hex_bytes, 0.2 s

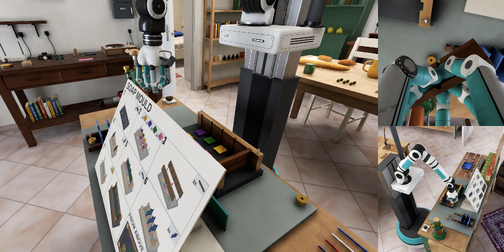R -123 240 639, -6 100 -2, -97 -6 23, 9, tips 0 -9 140, 10 -9 141, 6 13 142, -6 13 142, -10 -9 141. Base. Camera 441, 0 52 86, 100 0 0

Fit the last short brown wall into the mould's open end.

7C168C80F8197CBA66EB2800800800800800800800800800800800800800800800800800800
